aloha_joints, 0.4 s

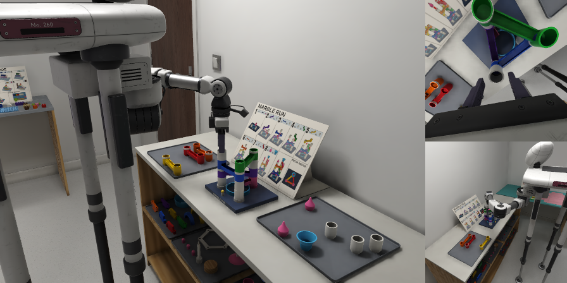R joints -77 98 88 135 83 86 -25, 572 54 187, -1 0 -100, -54 -84 0, 52. Torso joints 663. Base. Camera -147 -910 662, 54 76 -35, 81 -58 -2
[-1.348, 1.707, 1.538, 2.363, 1.448, 1.502, -0.439, 0.47, 0.663, 0.000, 0.000, 0.000]

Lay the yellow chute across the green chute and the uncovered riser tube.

[-1.532, 1.695, 1.487, 2.352, 1.422, 1.549, -0.064, 0.36, 0.663, 0.000, 0.000, 0.000]
